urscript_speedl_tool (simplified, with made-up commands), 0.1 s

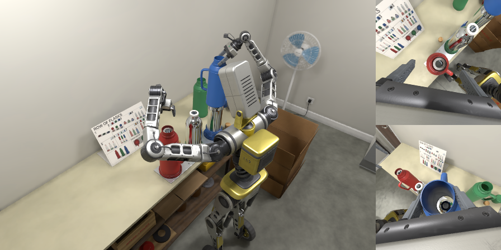R 194 698 1460, -69 72 -5, -7 1 100, 71. L -134 827 1088, 7 91 42, 99 0 -17, 110. Base. Camera 2106, 0 64 77, 100 0 0

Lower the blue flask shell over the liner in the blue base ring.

right: speedl(in_tool([-0.151, 0.002, 0.155, 0.00, 0.00, 0.00]), a=5)
right: rq_move(112)
left: speedl(in_tool([0.000, 0.000, 0.000, 0.00, 0.00, 0.00]), a=5)
left: rq_move(0)
set_base([0.000, 0.000, 0.00])
